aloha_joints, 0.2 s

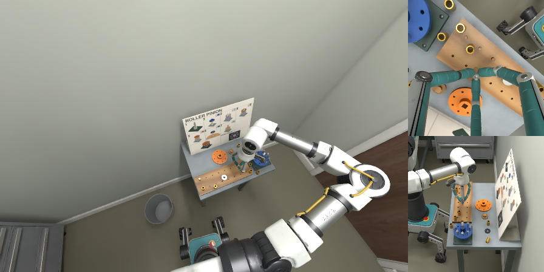R joints -30 113 45 117 -73 84 116, 444 -286 901, 0 1 -100, -27 96 1, 6, tips 0 -9 199, 8 5 199, -9 5 199. Torso joints 218. Base. Camera 195 -25 1723, 50 -12 -86, -24 -97 0
[-0.527, 1.971, 0.789, 2.044, -1.280, 1.466, 2.029, 0.04, 0.000, -0.009, 0.199, 0.008, 0.005, 0.199, -0.009, 0.005, 0.199, 0.218, 0.000, 0.000, 0.000]

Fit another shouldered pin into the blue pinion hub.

[-0.453, 1.807, 0.756, 1.969, -1.357, 1.601, 1.849, 0.00, 0.000, -0.001, 0.196, -0.003, -0.001, 0.194, 0.002, -0.001, 0.195, 0.218, 0.000, 0.000, 0.000]
